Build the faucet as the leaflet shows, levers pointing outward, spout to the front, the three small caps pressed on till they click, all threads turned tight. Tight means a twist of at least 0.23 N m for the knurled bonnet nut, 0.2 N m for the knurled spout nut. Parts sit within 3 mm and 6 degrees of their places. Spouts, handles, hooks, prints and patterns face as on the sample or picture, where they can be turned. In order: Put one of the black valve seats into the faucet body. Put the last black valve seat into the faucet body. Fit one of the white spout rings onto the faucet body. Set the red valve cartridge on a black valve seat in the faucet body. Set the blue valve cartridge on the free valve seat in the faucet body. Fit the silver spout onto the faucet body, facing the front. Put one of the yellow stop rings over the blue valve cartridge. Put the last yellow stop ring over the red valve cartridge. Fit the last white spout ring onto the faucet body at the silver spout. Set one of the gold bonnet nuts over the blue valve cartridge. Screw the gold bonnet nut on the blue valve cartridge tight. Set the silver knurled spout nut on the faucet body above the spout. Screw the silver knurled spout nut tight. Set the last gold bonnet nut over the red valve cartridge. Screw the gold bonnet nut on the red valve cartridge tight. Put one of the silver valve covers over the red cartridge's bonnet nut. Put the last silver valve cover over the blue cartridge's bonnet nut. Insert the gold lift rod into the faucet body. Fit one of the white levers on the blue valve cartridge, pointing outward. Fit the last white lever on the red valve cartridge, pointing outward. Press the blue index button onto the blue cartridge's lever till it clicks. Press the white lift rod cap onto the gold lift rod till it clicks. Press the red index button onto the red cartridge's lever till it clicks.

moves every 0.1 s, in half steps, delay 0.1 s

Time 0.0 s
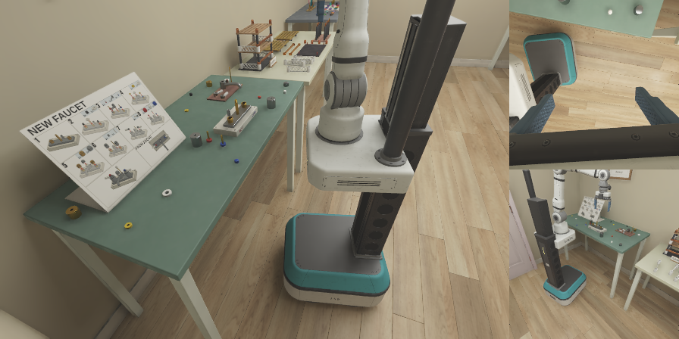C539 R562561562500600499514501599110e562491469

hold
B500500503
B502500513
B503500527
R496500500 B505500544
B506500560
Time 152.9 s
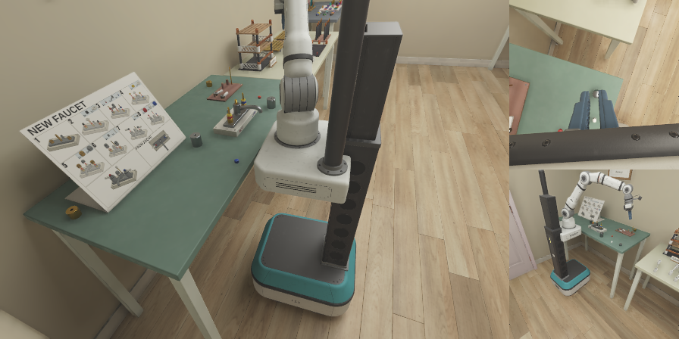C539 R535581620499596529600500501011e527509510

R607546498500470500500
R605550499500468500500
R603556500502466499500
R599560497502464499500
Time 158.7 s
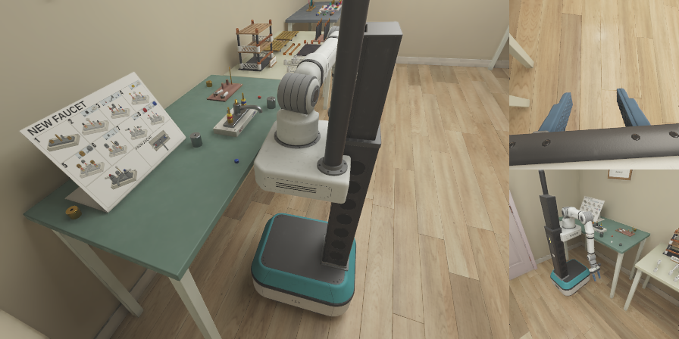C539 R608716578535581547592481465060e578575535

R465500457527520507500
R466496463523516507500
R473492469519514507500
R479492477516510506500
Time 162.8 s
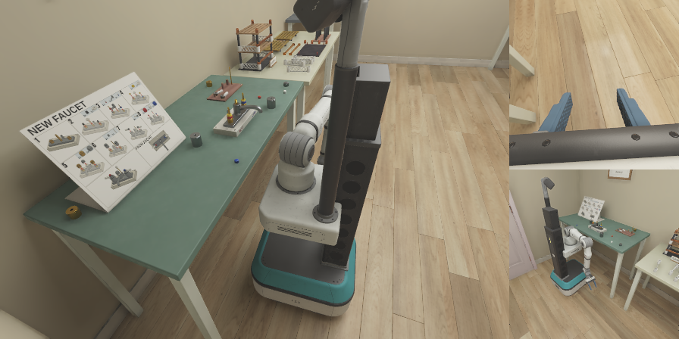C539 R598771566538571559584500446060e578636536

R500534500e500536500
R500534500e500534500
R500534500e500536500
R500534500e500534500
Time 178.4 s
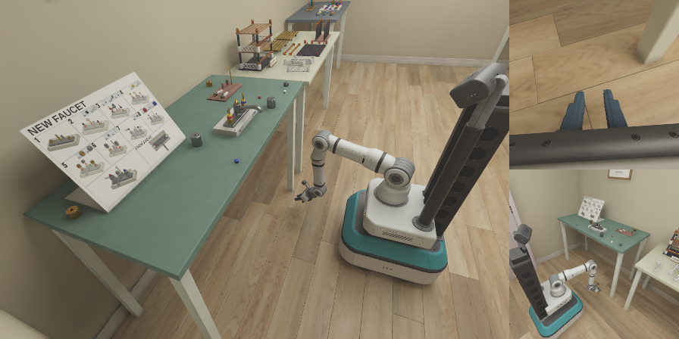C539 R546841571444571542560500580025e572705549

B555501501
B558502501
B560502501
B561502500
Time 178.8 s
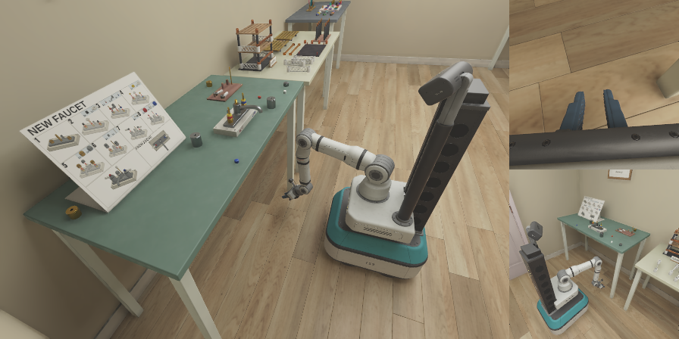C539 R522841579443571541559500580025e551705557

B563502499
B564502498
B564502498
B564502497
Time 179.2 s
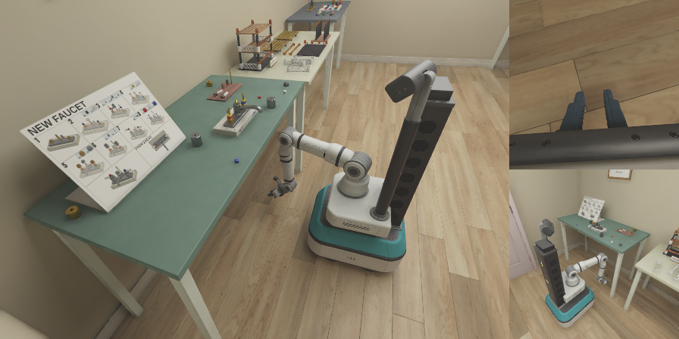C539 R500841585443571541558500581025e526705565

B564502497
B564502497
B563502497
B563502497
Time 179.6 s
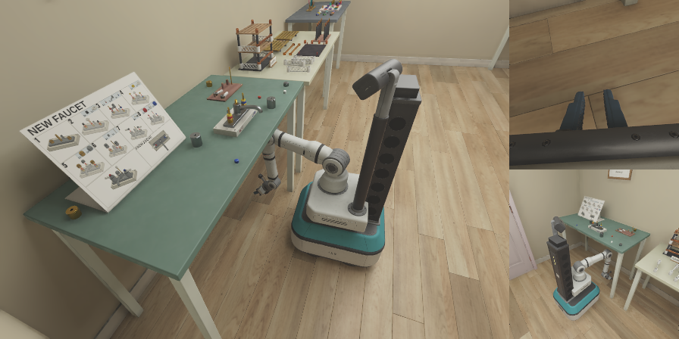C539 R471841594442571540557500582025e501705573

B561501496
B559501496
B557501497
B555501498
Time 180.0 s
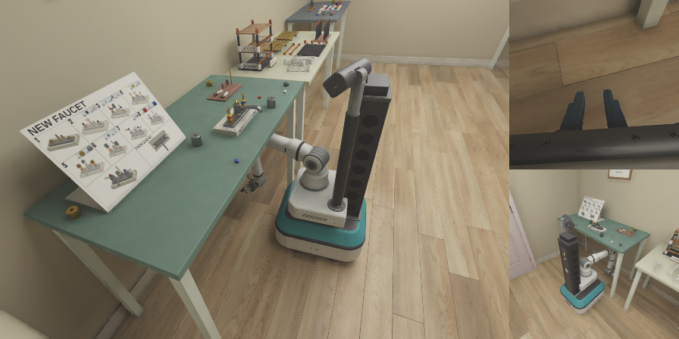C539 R447841602442571539556500583025e477705581

B552501498
B548501497
B545501497
B542501497
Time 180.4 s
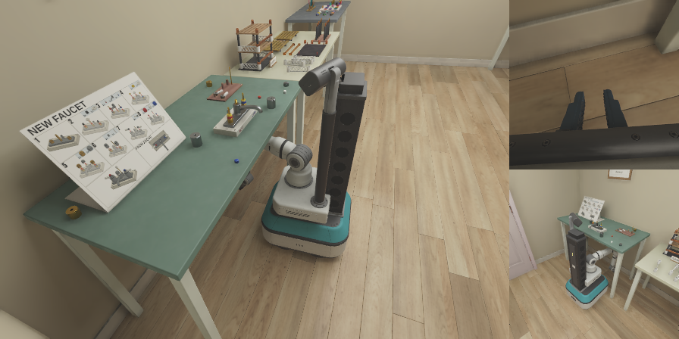C539 R428841607442571539556500583025e456705587

B538501497
B534502496
B530502496
B526502494
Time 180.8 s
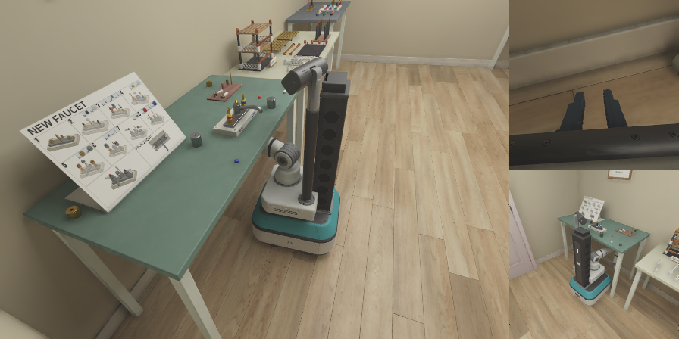C539 R411841612441571538555500584025e440705592

B521502493
B517502494
B512502494
B507502494
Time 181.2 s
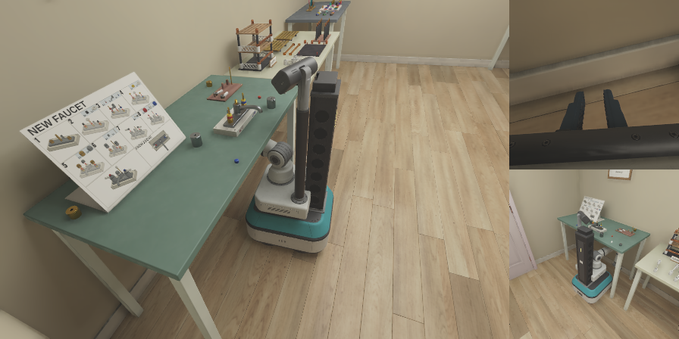C539 R402841614441571538555500584025e431705594

hold
hold
hold
hold
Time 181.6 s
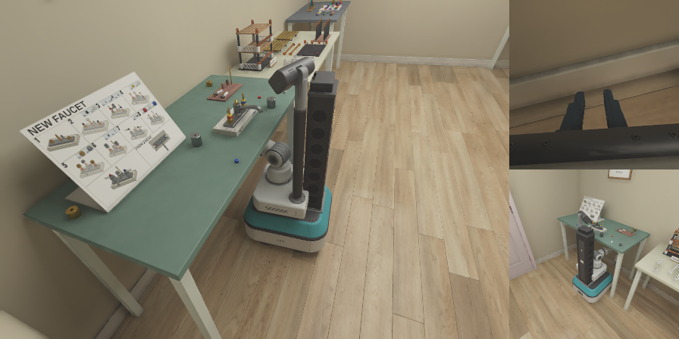C539 R399841615441571538555500584025e430705595

R511500515504500498500 B500500500
R523500531505500496500
R539500553508502494500
R549498565512502492500
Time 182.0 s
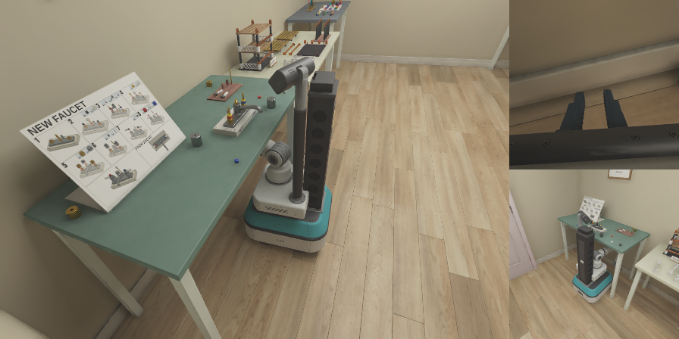C539 R402841618442571540555498583025e432705598

R559500572515502489500
R562500573514502487500
R563500572514500487500
R565500571514500487500
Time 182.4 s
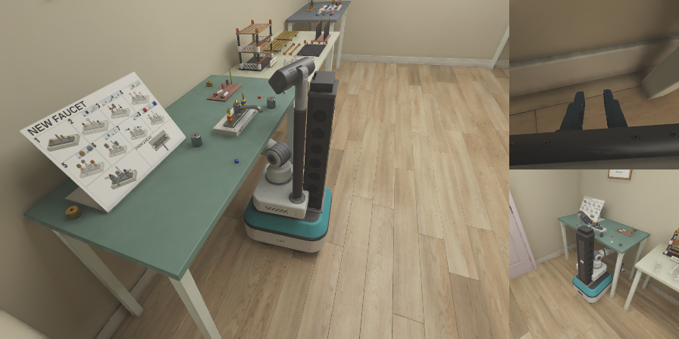C539 R413841632448571547555487582025e440705608

R566502569515498484500
R568504568514498483500
R568506568516496482500
R566506569516496482500
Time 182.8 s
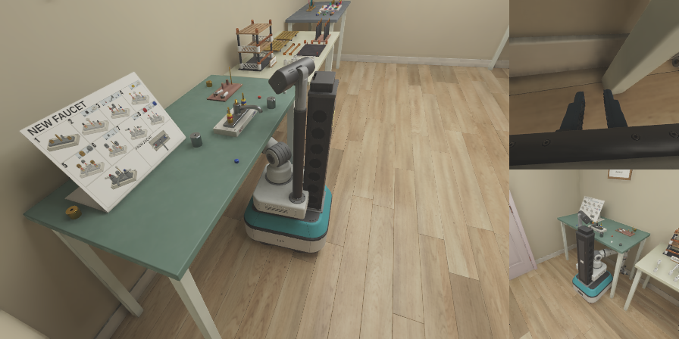C539 R424842645453571552552475581025e451706618

R563508570518494481500
R560508574518492481500
R556510576519490478500
R551510578519488478500
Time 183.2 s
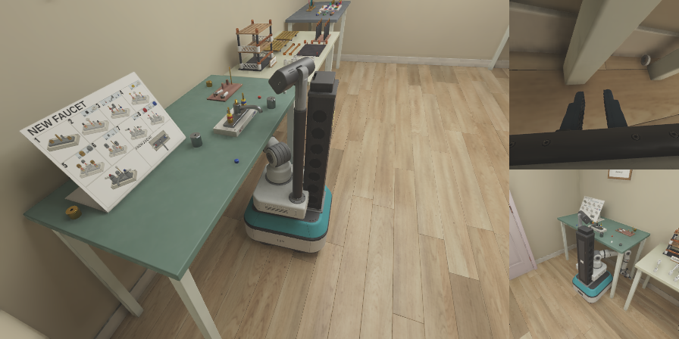C539 R439843661461570559543457579025e462708626

R541514580519486478500
R532514586521486478500
R520514588522486477500
R511512587522484477500
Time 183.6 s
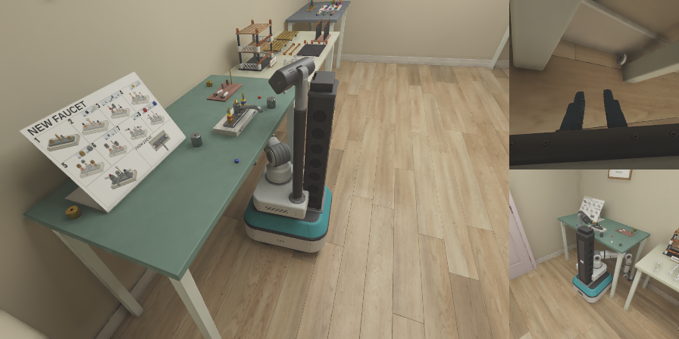C539 R448846678465567565528441576025e471713631

R499508586521484479500
R492506580520484482500
R489504562516486486500
R490500542511490491500
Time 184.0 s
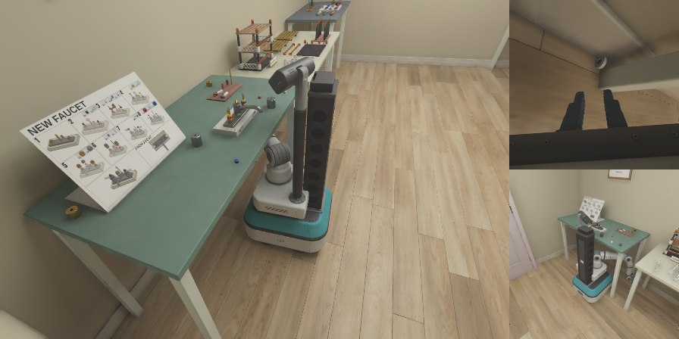C539 R448849695467562571509427568025e476721633

R494498520
hold
hold
hold
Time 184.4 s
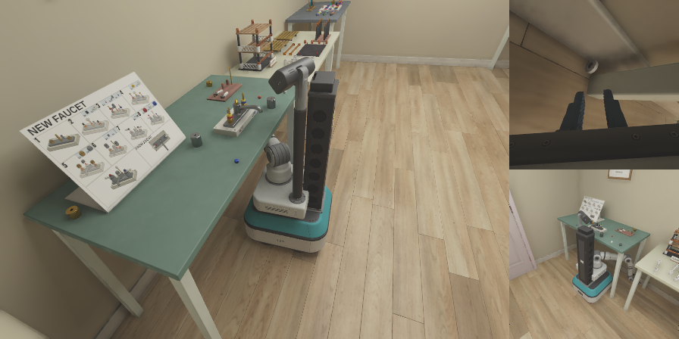C539 R447849701466560573503424565025e476723633

R500500500
R498502501
R490506507
R482510515499500498500
R476516520
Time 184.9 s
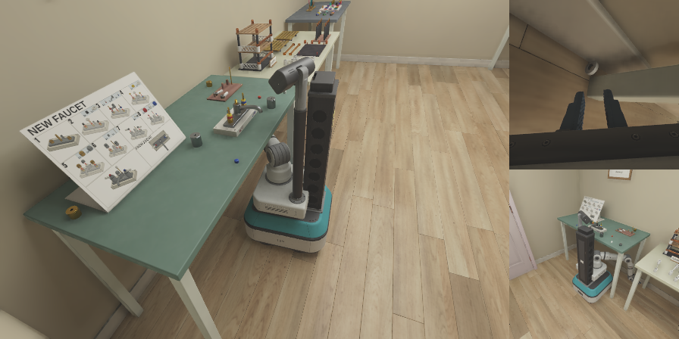C539 R446850702466560573503424565025e476724633

R470518522499500498500
R468518521497500499500
R469516523497498497500
R474514520
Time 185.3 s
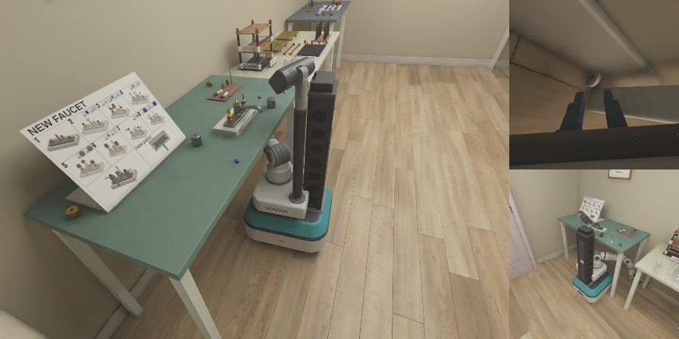C539 R440853706467562572502425566025e473730631

R479514516
R488508508
hold
hold
